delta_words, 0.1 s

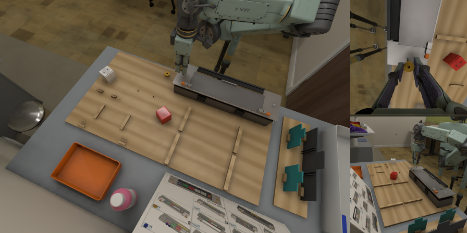R 46 489 446, 0 100 0, -28 0 -96, 24. Base. Camera 624, 3 90 42, 100 -4 0

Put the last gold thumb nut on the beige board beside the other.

R left 38 up 6 near 1 cw 6 close 3
